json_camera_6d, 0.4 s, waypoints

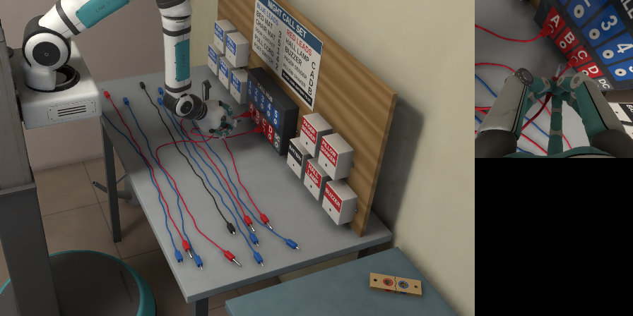R -27 -111 1979, 57 21 80, 48 71 -52, 7, tips 0 -11 139, 5 -2 137, 6 8 140, -3 13 141, -12 -10 142. Base. Camera 1201, 5 -80 -60
{"arm": {"position": [-0.027, -0.111, 1.979], "rotation": [0.669, -0.678, -0.304, 0.477, 0.706, -0.524], "gripper": 0.007, "thumb": [0.000, -0.011, 0.139], "index": [0.005, -0.002, 0.137], "middle": [0.006, 0.008, 0.140], "ring": [-0.003, 0.013, 0.141], "little": [-0.012, -0.010, 0.142]}, "base": [0.000, 0.000, 0.000]}

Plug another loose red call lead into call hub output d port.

{"arm": {"position": [0.022, -0.068, 1.970], "rotation": [0.689, -0.560, -0.459, 0.225, 0.768, -0.599], "gripper": 0.004, "thumb": [0.000, 0.003, 0.130], "index": [-0.013, 0.004, 0.121], "middle": [-0.009, -0.011, 0.120], "ring": [0.009, -0.012, 0.118], "little": [0.013, 0.006, 0.119]}, "base": [0.000, 0.000, 0.000]}
